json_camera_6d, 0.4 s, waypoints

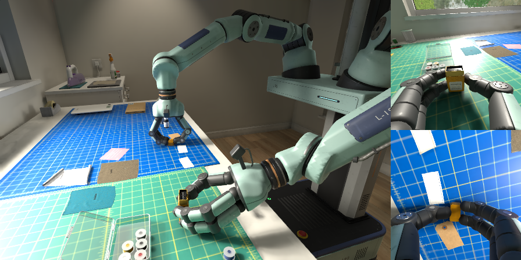R -94 51 807, 2 93 36, -100 1 3, 15, tips 0 -20 157, 15 17 159, -15 17 160. L -19 160 443, -92 37 9, -6 -36 93, 31, tips 0 27 176, 15 -27 178, -15 -27 178. Camera 344, -2 -93 -36
{"right": {"position": [-0.094, 0.051, 0.807], "rotation": [-0.027, 0.362, -0.932, -0.999, 0.012, 0.034], "gripper": 0.015, "thumb": [0.000, -0.020, 0.157], "index": [0.015, 0.017, 0.159], "middle": [-0.015, 0.017, 0.160]}, "left": {"position": [-0.019, 0.160, 0.443], "rotation": [-0.381, -0.856, -0.349, -0.057, -0.356, 0.933], "gripper": 0.031, "thumb": [0.000, 0.027, 0.176], "index": [0.015, -0.027, 0.178], "middle": [-0.015, -0.027, 0.178]}}

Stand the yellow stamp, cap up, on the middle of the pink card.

{"right": {"position": [-0.094, 0.025, 0.798], "rotation": [-0.041, 0.368, -0.929, -0.999, 0.012, 0.049], "gripper": 0.000, "thumb": [0.000, -0.003, 0.148], "index": [0.015, 0.002, 0.152], "middle": [-0.015, 0.002, 0.152]}, "left": {"position": [-0.019, 0.122, 0.460], "rotation": [-0.375, -0.862, -0.340, -0.040, -0.351, 0.936], "gripper": 0.017, "thumb": [0.000, -0.003, 0.163], "index": [0.015, -0.003, 0.169], "middle": [-0.015, -0.003, 0.169]}}
